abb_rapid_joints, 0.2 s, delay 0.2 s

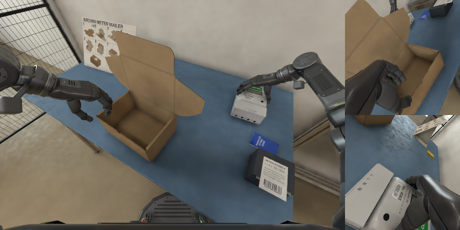R joints 68 49 -54 52 103 -80 -69, 565 -392 940, 1 2 -100, 43 90 3, 96, tips 17 -27 116, 21 112 121, 4 111 123, -12 111 119, -28 105 101. L joints 53 72 -30 127 101 -78 -10, 345 235 1072, 0 0 -100, -50 87 0, 35, tips 15 -22 124, 21 -72 125, 4 -72 125, -13 -72 122, -28 -75 109. Torso joints 317. Base. Head 0 50. Camera 81 -1 1402, 62 0 -78, 0 -100 0
T_ROB_R: MoveAbsJ [67.9,49.4,-53.7,52.0,102.8,-79.7,-69.4], vmax, fine, tool0;
T_ROB_R: g_MoveTo 96.0;
T_ROB_R: Set_thumb [17.4,-27.2,116.1];
T_ROB_R: Set_index [21.0,111.5,121.2];
T_ROB_R: Set_middle [3.9,111.3,123.3];
T_ROB_R: Set_ring [-12.0,111.1,119.3];
T_ROB_R: Set_little [-28.0,104.9,101.3];
T_ROB_L: MoveAbsJ [52.5,72.2,-30.3,127.2,100.7,-77.9,-9.5], vmax, fine, tool0;
T_ROB_L: g_MoveTo 34.9;
T_ROB_L: Set_thumb [15.1,-21.9,124.2];
T_ROB_L: Set_index [21.2,-72.0,125.4];
T_ROB_L: Set_middle [4.3,-71.6,125.5];
T_ROB_L: Set_ring [-12.6,-72.5,121.9];
T_ROB_L: Set_little [-27.5,-74.7,109.4];
Set_torso [317.1];
Set_base [0.0,0.0,0.0];
Set_head [0.1,49.9];

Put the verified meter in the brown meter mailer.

T_ROB_R: MoveAbsJ [69.6,49.7,-53.5,52.7,102.5,-81.4,-67.9], vmax, fine, tool0;
T_ROB_R: Set_thumb [10.4,-4.2,123.1];
T_ROB_R: Set_index [21.0,82.5,127.2];
T_ROB_R: Set_middle [4.9,92.4,125.3];
T_ROB_R: Set_ring [-11.0,98.1,123.3];
T_ROB_L: MoveAbsJ [52.4,72.3,-30.3,127.3,100.8,-77.8,-9.5], vmax, fine, tool0;
T_ROB_L: g_MoveTo 35.1;
T_ROB_L: Set_thumb [15.3,-22.1,124.3];
T_ROB_L: Set_index [21.2,-72.6,125.4];
T_ROB_L: Set_middle [3.9,-72.2,125.5];
T_ROB_L: Set_ring [-12.6,-72.5,122.0];
T_ROB_L: Set_little [-26.9,-73.8,108.6];
Set_base [0.1,0.0,0.0];
